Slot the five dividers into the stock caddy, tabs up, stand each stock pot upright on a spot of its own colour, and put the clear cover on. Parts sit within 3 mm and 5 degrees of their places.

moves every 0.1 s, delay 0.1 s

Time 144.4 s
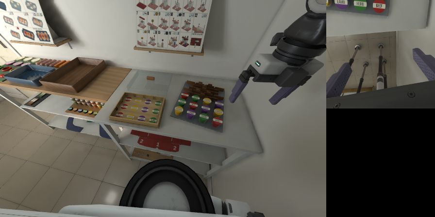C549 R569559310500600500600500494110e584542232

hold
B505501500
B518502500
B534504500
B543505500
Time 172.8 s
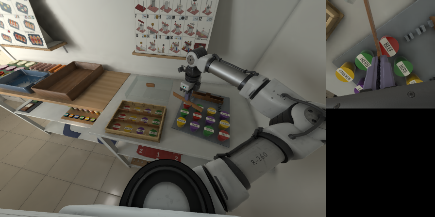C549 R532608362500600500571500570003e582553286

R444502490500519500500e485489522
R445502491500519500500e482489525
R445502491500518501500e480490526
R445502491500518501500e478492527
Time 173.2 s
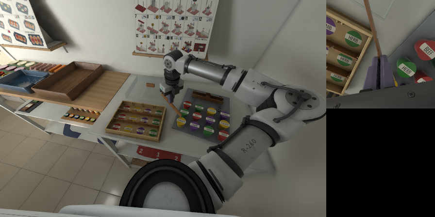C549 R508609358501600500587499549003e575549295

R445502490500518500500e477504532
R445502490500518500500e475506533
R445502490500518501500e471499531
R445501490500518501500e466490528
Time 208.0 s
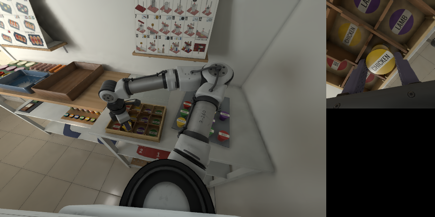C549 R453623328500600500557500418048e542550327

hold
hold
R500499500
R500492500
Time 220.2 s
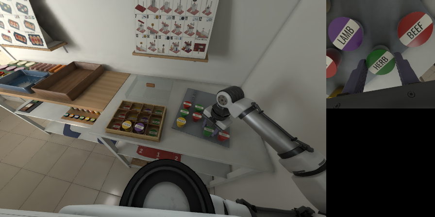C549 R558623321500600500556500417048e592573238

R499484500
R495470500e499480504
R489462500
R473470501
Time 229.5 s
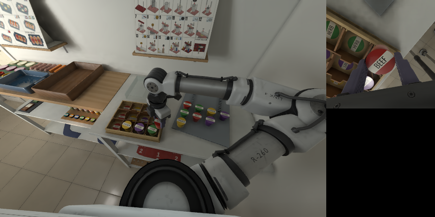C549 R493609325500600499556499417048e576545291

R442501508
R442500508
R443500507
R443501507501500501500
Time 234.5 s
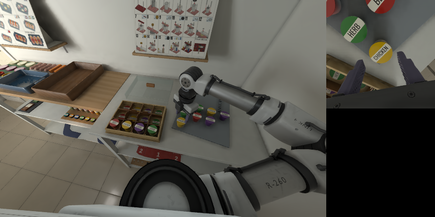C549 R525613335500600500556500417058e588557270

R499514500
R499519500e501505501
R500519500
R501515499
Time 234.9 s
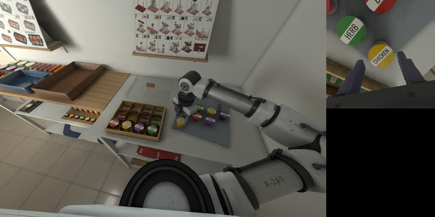C549 R525618335500600500556500417058e589559270

R500510500
R500504500
hold
R500500500500500500488
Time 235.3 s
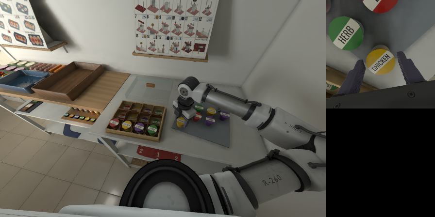C549 R525623334500600500556500417058e589561271

R500500500
hold
hold
R500498500
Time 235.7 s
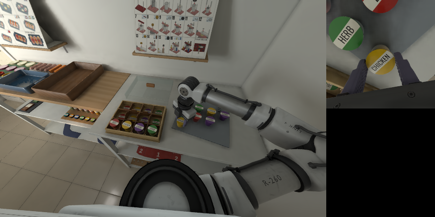C549 R525623334500600500556500417048e589561271

R500491500
R499481500
R492468501
R482461503
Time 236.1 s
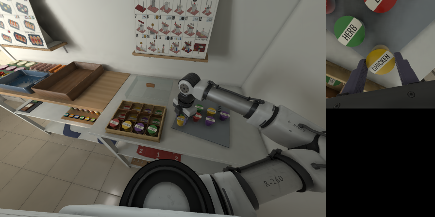C549 R525618335500600500556500417048e589559270

R465472506e486478529
R450489508e480481543
R443500509e473486552
R442503510e471490552
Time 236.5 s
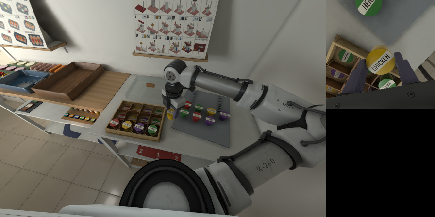C549 R508608337500600500556500417048e583551282

R442503510
R442502510
R442502509
R442502509e456493542
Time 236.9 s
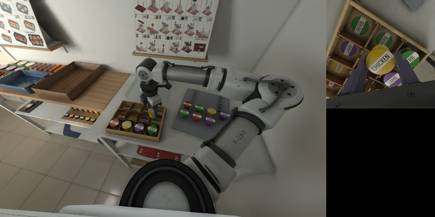C549 R484609341500600500556500417048e569547303

R443502509e454494538
R447502509e455496533
R459501507
R473501505
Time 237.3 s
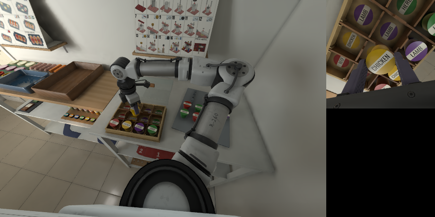C549 R461610345500600499556499417048e550545320

R487500502
hold
hold
hold
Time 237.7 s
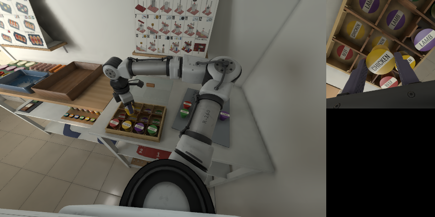C549 R456610345500600500556500417048e543545324

hold
R500507501
R500516501
R500524501
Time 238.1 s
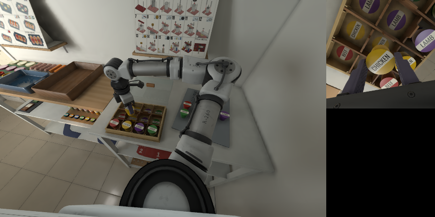C549 R456612346500600500556500417048e543546324

R500527500
R500523500
R500516500500500500510e499504502
R500508500
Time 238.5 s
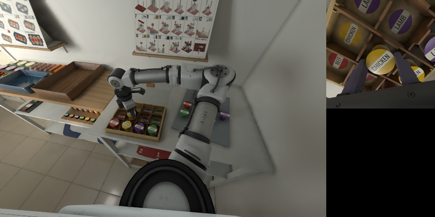C549 R456622346500600500556500417048e543551326

hold
hold
hold
hold
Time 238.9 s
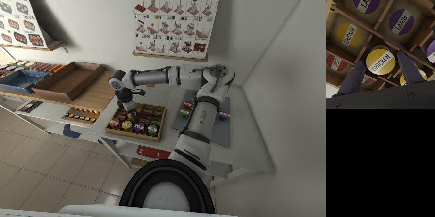C549 R456624346500600500556500417058e543551326

R500498500
R500492500
R503484500
R514476499
R528473499
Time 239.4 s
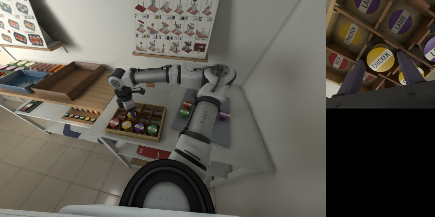C549 R456620346500600500556500417058e544550326

R542482499e535492473
R551494498e540497468
R555500498
R555500498
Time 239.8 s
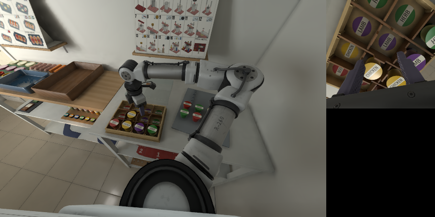C549 R472613345500600500556500417058e557547315

R555500498
R555500498e533504459
R555500498500500499500e529502458
R555500499e526505459
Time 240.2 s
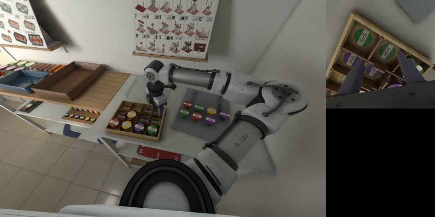C549 R495613345499600500556500417058e573550299

R555501499e523508460
R555501498e520508460
R555500498e517508461
R555499498e514507462
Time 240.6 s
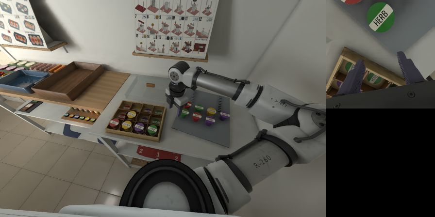C549 R519613344500600500556500417058e584553281

R553500499e511506466
R550500499e508505471
R538500499
R525500499
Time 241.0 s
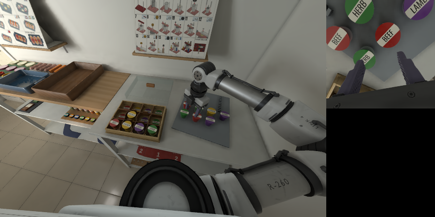C549 R541613344500600500556500417058e589556267

R512500500
hold
hold
hold
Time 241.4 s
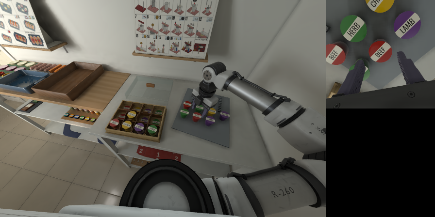C549 R548613343500600500556500417058e589557263

R500506500
R501512501
R501518501
R500520500
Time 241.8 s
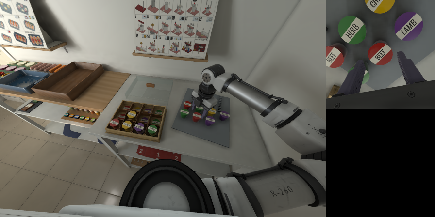C549 R548616344500600500556500417058e590558264

R500518500
R500513500e500503501
R500507500
hold
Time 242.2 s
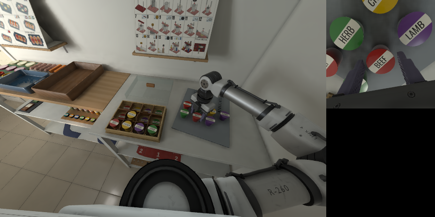C549 R548623344500600500556500417058e590561264

hold
R500499500500500500488
hold
R500500500
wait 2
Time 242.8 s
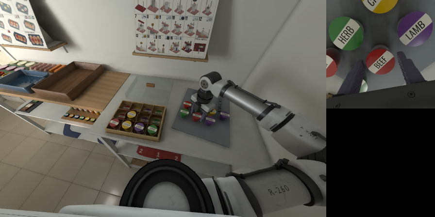C549 R548623343500600500556500417052e590561264

hold
R500499500
R500492500
R499483500
R495470500
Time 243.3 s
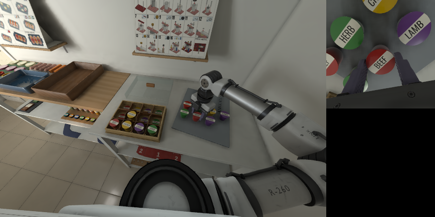C549 R548621343500600500556500417048e590561264

R487461501e495479505
R471470502e493480515
R455486503e491486526
R447497503e490491532
